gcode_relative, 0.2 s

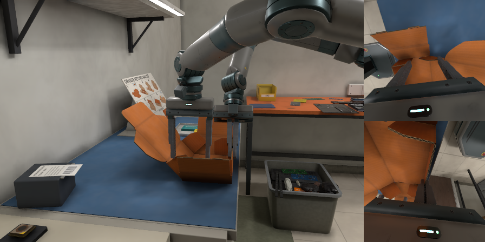R 569 56 55, 0 58 -82, -100 0 0, 3. L 687 158 86, 1 0 -100, 100 0 1, 89. Base. Camera 562 947 374, 18 -96 -23, -98 -18 -2

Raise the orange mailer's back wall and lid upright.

T1 G91 G1 X-0.6 Y-0.8 Z4.8 A0.0 B0.0 C0.0 S0.4
T2 G91 G1 X-18.4 Y-2.2 Z-2.1 A0.0 B0.0 C0.0 S92.4
